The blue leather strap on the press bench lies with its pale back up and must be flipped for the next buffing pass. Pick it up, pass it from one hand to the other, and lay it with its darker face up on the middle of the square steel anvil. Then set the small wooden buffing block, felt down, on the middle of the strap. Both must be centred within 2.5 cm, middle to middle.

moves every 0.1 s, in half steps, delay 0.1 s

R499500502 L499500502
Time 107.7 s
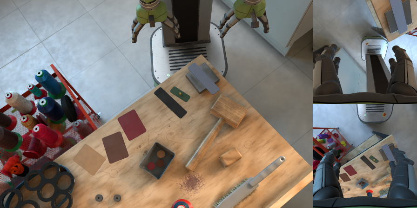C568 R478708398500600500600500506126t518426647i518574647m482574647r482426647e458673467 L553720406500600500400500494126t518574647i518426647m482426647r482574647e557679479

hold
hold
L502498501
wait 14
Lt500499500i500501500m500501500r500499500
R497500500499498502500t500506500i500494500m500494500r500506500 L499500502t500494500i500506500m500506500r500494500
R492502497498496503500t500512500i500489500m500489500r500511500 L497500500t500488500i500512500m500512500r500488500
R480508487497490508500t500511500i500489500m500489500r500511500 L496498499500498500500t500489500i500512500m500512500r500488500
R464516475496482512500t500509499i500490499m500490499r500510499 L492498497500496500500t500491500i500511500m500511500r500489500
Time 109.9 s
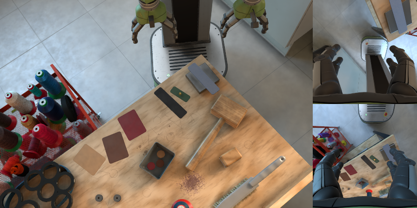C568 R476709397498600499600502508114t518435647i518565647m482565647r482435647e458674467 L552720406500600500400500494113t518565647i518435647m482435647r482565647e557679479

R449524462494476518500t500506500i500489500m500489500r500511500 L488500493500494500500t500494500i500511500m500511500r500489500
R437532450492472521500t500505500i500489500m500489500r500511500 L483500490500492500500t500495500i500511500m500511500r500489500
R427540440490470523500t500505500i500488500m500488500r500512500 L475500486500490500500t500495500i500511500m500511500r500489500
R422542434490470523500t500507500i500489498m500489498r500511498 L470498483500488500500t500493500i500511497m500511497r500489497
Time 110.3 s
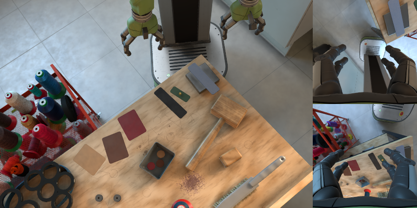C568 R465715388486599494595515526092t518444647i518552647m482552647r482448647e459677464 L549720404500600500401500489091t518556647i518449647m482449647r482551647e557680477

R423542430490470523500t500508500i500489493m500489493r500511493 L466498479500484500500t500492499i500511492m500511492r500489492e496494475
R424542428490470523500t500508500i500488487m500488487r500512487e499520484 L458498476499480502500t500491500i500512487m500512487r500488487e494496471
R427540428489470524500t500509497i500490486m500490486r500510486 L453498472499478502500t500491496i500505493m500505493r500495493e492496467
R429538424489470524500t500509493i500496493m500496493r500504493e498510489 L449498472499478502500t500491493i500504493m500504493r500496493e489498462
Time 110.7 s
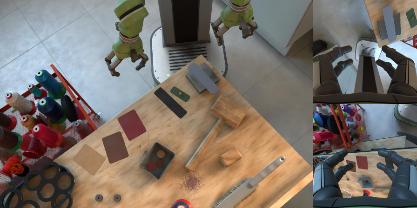C568 R448724373473595484584531544066t518453647i518536637m482536637r482464637e459683458 L541720398500600500403500477066t518546646i518464637m482464637r482536637e556680472

R432536424489470524500t500509490i500498496m500498496r500502496e497500490 L447500470498476499500t500491490i500503496m500503496r500497496e486500459
R435534424490470523500t500507491 L447498468498476499500e484496458
R436532425490470523500e497506480 L448500469499476502500t500496494i500501498m500501498r500499498e481498458
R442528427490470523500t500503495 L450502470499478502500t500497495
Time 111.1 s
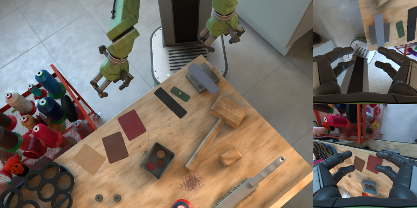C568 R433732356462588472566547559051t518465636i518532631m482532631r482468631e458684451 L530720391501600500408501460051t518535636i518468632m482468632r482532632e553679463

R452518434489470524500t500503496 L453510472499480502500t500497499i500502499m500502499r500498499
R462508441488468523500t500502501i500496499m500496499r500504499 L458522476499480502500t500497501i500507498m500507498r500493498
R476498452489468522500t500499502i500500499m500500499r500500499 L466538482499484502500t500500499i500499500m500499500r500501500
R484488461490470523500t500500499i500499500m500499500r500501500 L472550484499486502500
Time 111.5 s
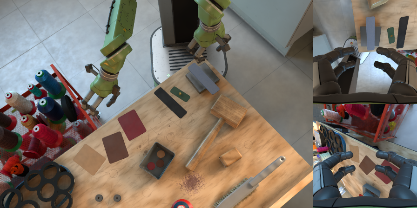C568 R423736342457579457543560567047t518467633i518530630m482530630r482470630e456686446 L520724385500600500415501447044t518532634i518471630m482471630r482529630e549681455

R495480466490470523500t500501497i500502501m500502501r500498501 L478562489499490502500i500496501m500496501r500504501
R500476470490470523500t500501497 L484570491497492500500t500500499
R503474472490470523500i500501500m500501500r500499500 L491572496
R505476474490470523500 L496572499499498502500
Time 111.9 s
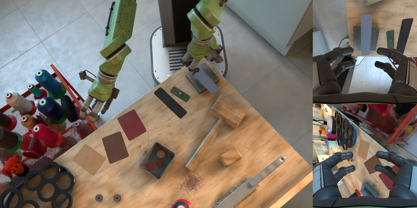C568 R422731334455569443517569570048t518468631i518532631m482532631r482468631e456687446 L516737383501600500419501441049t518533632i518468631m482468631r482532631e547687452

R508478476491472518500 L499564502499498502500
R507480480492478517500 L502552501
R504486488494486511500 L502534501
R504492495498492506500 L502522501
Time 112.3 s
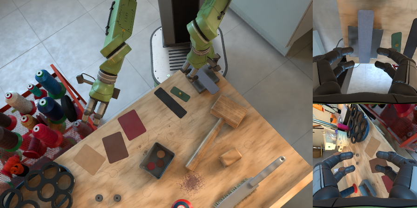C568 R423727328458560432495573568048t518468631i518532631m482532631r482468631e456688448 L515750382500600500420500440049t518533632i518468631m482468631r482532631e547692452

L502510501
L500504503
hold
hold
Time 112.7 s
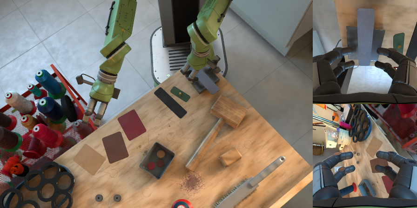C568 R424727328459559431492574567048t518468631i518532631m482532631r482468631e456688448 L515753382500600500420500440049t518533632i518468631m482468631r482532631e547693453

hold
hold
hold
R502496504 L502496504
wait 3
L500504503
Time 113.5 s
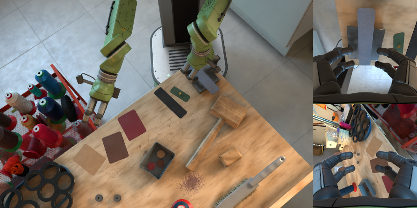C568 R424726328459559431492574567048t518468631i518532631m482532631r482468631e456688448 L515752383500600500420500440049t518533632i518468631m482468631r482532631e547693453

L500508503
L500516503
L500524503
L500530503
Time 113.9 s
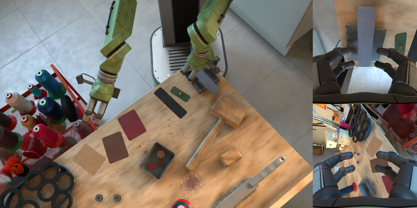C568 R424726328459559431492574567048t518468631i518532631m482532631r482468631e456688448 L515755383500600500420500440049t518533632i518468631m482468631r482532631e547694453

L500530503500502500500
L502520504
L502510501500500500500
hold
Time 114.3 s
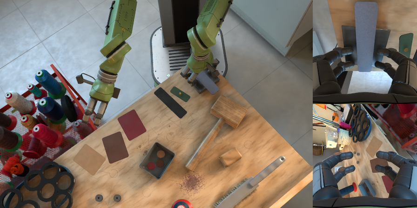C568 R424726328459559431492574567048t518468631i518532631m482532631r482468631e456688448 L515759383500600500420500441049t518532631i518468631m482468631r482532631e547695453

hold
Lm500500501r500501501
Li500500501
Lt500498499i500503500m500503500r500497500
L502506504t500496500i500506500m500506500r500495500
L502504504
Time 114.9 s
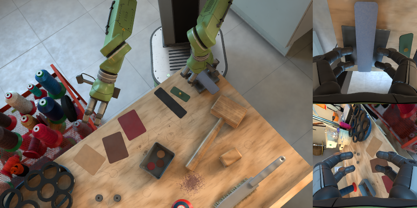C568 R424726328459559431492574567048t518468631i518532631m482532631r482468631e456688448 L515759383500600500420500440048t518532631i518468631m482468631r482532631e547695453

Lt500496500i500505500m500505500r500495500
Lt500494500i500505500m500505500r500495500
Li500505500m500505500r500495500
Li500505500m500505500r500495500
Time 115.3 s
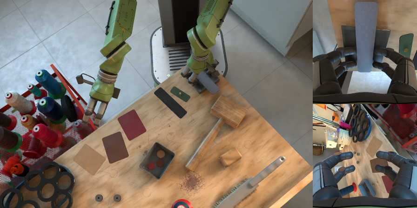C568 R424726328459559431492574567048t518468631i518532631m482532631r482468631e456688448 L515760383500600500420500440036t518526631i518474630m482474630r482526630e547695453

Lt500503500i500500501m500501500r500496500
Lt500501499i500503499m500503499r500498499
R502498501 Lt500499499i500505498m500505498r500495498
R503496500497498500500 L502500504t500498499
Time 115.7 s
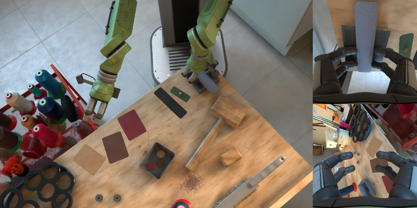C568 R424726328459559431492574567048t518468631i518532631m482532631r482468631e456688448 L515760383500600500420500440033t518525630i518476630m482476630r482524630e547695453

R506492495496498502500 L502494501
R512488487493494502500 L502478501
R520480477488488503500 L500462500
R526472469481484506500 L501444498497500500500
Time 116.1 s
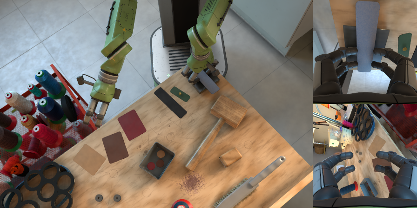C568 R425725325460556427489576564048t518468631i518532631m482532631r482468631e456689448 L515757383500600500420500440032t518525630i518477630m482477630r482524630e547695453

R530466463477482508500 L499430494494500501500
R533466460477482508500 L496416479486500502500
R534468461477482508500 L491412466477502500500
R534468461477482508500 L489414454469502502500
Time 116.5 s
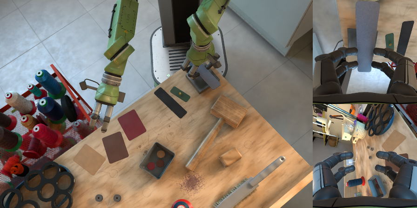C568 R432718317468542415478584550048t518468631i518532631m482532631r482468631e457690447 L514741379499600492420495441032t518525630i518477630m482477630r482524630e547692453

R533468462477480508500 L489426454466502502500
R535466464476480509500 L489442454463502502500
R536466465476482509500 L491460458462502504500
R539466464475480506500 L490470463462502504500
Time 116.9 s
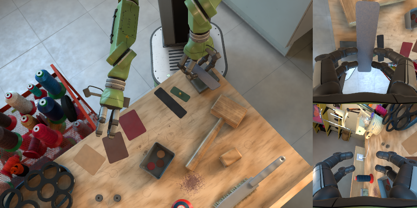C568 R439710308478525406467589531048t518468631i518532631m482532631r482468631e457691445 L512727369497595468419479445032t518525630i518477630m482477630r482524630e547691454

R541468466475480506500 L492474464460502503500
R543468470477480508500 L492478464460502503500
R546468472477480508500 L494480465459502504500
R548468479478478509500 L492478467461502506500
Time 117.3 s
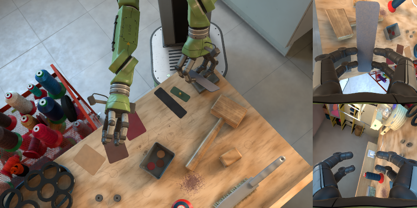C568 R448703300491507401459591510048t518468631i518532631m482532631r482468631e457692440 L510722360495582443419463455032t518525630i518477630m482477630r482524630e548694459

R552472487480478507500e500490480 L492480467462502504500e506508515
R555474496481476508500 L494480468460502503500e512516521
R556482505482474507500e500500493 L494480468459502504500e506512515
R555484514484474508500 L495478466459502504500
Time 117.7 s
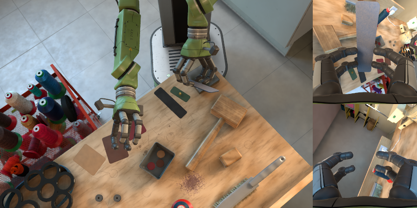C568 R460697297507493401454588490048t518468631i518532631m482532631r482468631e457690436 L508717351492563423420450468032t518525630i518477630m482477630r482524630e551698464

R553488522487472508500 L495480464461504506500
R550492530488472509500 L495478464461504506500
R548494536488472509500 L495478464461504506500
R546498539490470510500 L494476461461504506500
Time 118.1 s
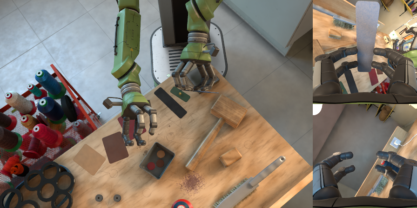C568 R471695302527485405453584473048t518468631i518532631m482532631r482468631e457689437 L507712343488539409421440485032t518525630i518477630m482477630r482524630e552700466

R543500540493470510500 L497476458461506506500
R540502540493472510500 L498474459461508506500
R536504542493472510500 L502474461464512505500
R535504544492470511500 L507476468465516506500
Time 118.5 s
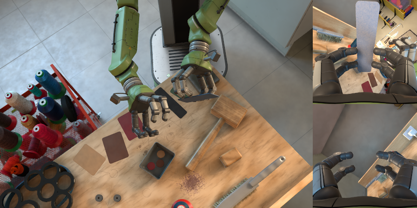C568 R481696311547482414454579459048t518468631i518532631m482532631r482468631e456689440 L506706334482512402424436506032t518525630i518477630m482477630r482524630e551703464

R533502542492470511500 L514480478468522506500
R533504542493470510500 L521492498475528504500
R530504543493470510500 L530500517480532500500
R530504543493470510500 L535506534486536499500
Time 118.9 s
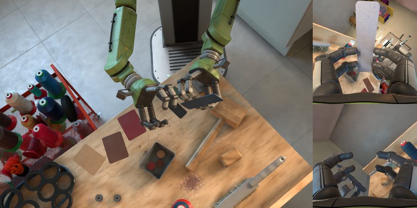C568 R488697320566482427459573446048t518468631i518532631m482532631r482468631e455690441 L508703330466492406429437532032t518525630i518477630m482477630r482524630e552704462

R529504542492472511500 L534510541490538497500
R527506540493472512500 L532516544494538495500
R526508542494470511500 L531518546496538495500
R526508542493470510500 L529516544496540495500
